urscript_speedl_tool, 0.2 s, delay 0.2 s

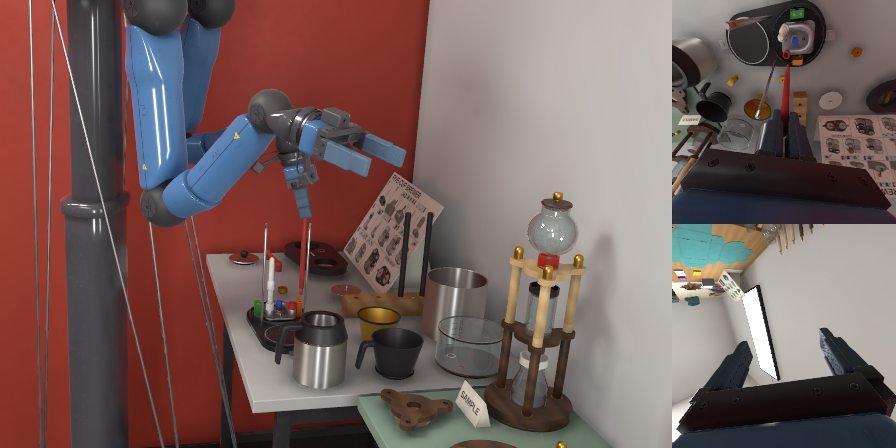R 83 235 1187, 81 21 -55, 57 0 82, 94. L -40 495 1810, 26 96 0, 0 0 100, 10. Base. Camera 781, 2 28 96, 100 -7 0

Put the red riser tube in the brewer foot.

speedl(in_tool([0.000, 0.000, 0.000, 0.00, 0.00, 0.00]), a=5) # right
rq_move(0) # right
speedl(in_tool([0.010, -0.001, 0.004, 0.00, 0.00, 0.00]), a=5) # left
rq_move(254) # left
set_base([0.000, 0.000, 0.00])
